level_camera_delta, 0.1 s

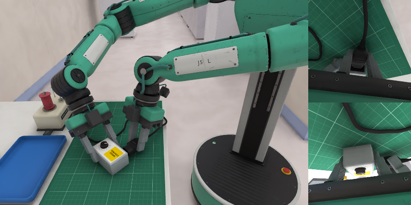R -144 397 395, 41 82 -40, 69 0 72, 56. L -62 391 417, -24 94 -24, 69 0 -73, 30. Camera 418, -2 53 85, 100 3 0

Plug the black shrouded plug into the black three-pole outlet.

R500501500500500500490 L497499497500499501490
